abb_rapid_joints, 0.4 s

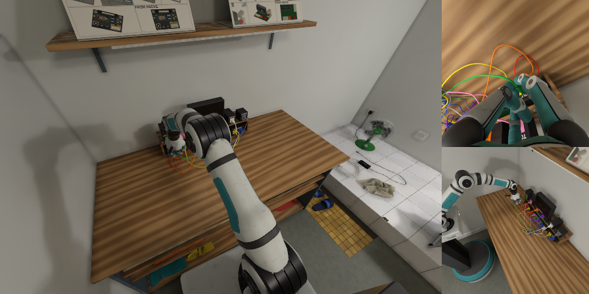R joints -8 49 72 -1 48 4, 763 99 131, 19 1 -98, 98 8 19, 27, tips 0 28 100, 9 -3 148, 12 14 148, -11 14 148, -9 -3 148. Torso joints 683. Base. Camera 19 154 835, 67 -30 -68, -41 -91 0
MoveAbsJ [-8.3,48.9,71.9,-1.3,48.1,4.5], vmax, fine, tool0;
g_MoveTo 26.7;
Set_thumb [0.0,28.0,99.8];
Set_index [9.4,-3.2,147.7];
Set_middle [11.9,13.7,148.4];
Set_ring [-11.3,13.7,147.8];
Set_little [-8.6,-3.3,147.7];
Set_torso [683.0];
Set_base [0.0,0.0,0.0];

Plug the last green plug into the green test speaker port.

MoveAbsJ [-8.9,53.0,62.2,-1.9,50.3,6.4], vmax, fine, tool0;
g_MoveTo 11.8;
Set_thumb [0.0,27.8,99.5];
Set_index [1.2,-0.1,143.1];
Set_middle [3.9,9.4,144.8];
Set_ring [-3.1,8.3,143.3];
Set_little [-0.2,-0.2,143.0];
Set_base [0.0,-0.1,0.0];
